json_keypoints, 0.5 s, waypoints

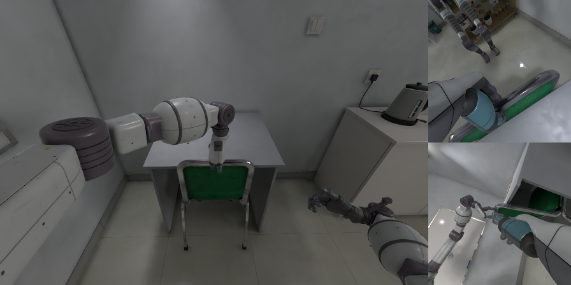R 628 -423 736, -59 78 22, 78 62 -10, 0, tips 83 117 98, 33 100 129, 7 105 137. L 863 -7 793, 47 -2 -88, 88 -1 47, 9, tips 23 -48 152, 30 -78 156, 6 -78 156. Base. Head 0 35. Camera 244 0 1347, 81 0 -58, 0 -100 0
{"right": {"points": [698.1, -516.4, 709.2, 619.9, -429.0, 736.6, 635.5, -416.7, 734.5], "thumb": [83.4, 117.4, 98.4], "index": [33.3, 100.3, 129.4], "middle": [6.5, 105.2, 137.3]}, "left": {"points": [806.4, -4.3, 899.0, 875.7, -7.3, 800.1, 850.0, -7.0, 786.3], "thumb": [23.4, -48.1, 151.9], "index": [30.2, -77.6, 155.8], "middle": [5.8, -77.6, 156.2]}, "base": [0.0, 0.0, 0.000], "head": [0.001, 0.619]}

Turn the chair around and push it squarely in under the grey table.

{"right": {"points": [696.6, -516.5, 710.8, 618.3, -429.1, 737.9, 633.9, -416.8, 735.9], "thumb": [83.5, 117.4, 98.3], "index": [33.3, 100.4, 129.3], "middle": [6.9, 105.7, 137.7]}, "left": {"points": [804.4, -4.3, 901.1, 869.7, -7.2, 800.0, 852.1, -7.1, 790.6], "thumb": [23.4, -50.1, 150.9], "index": [30.2, -73.6, 154.9], "middle": [5.8, -75.7, 155.2]}}
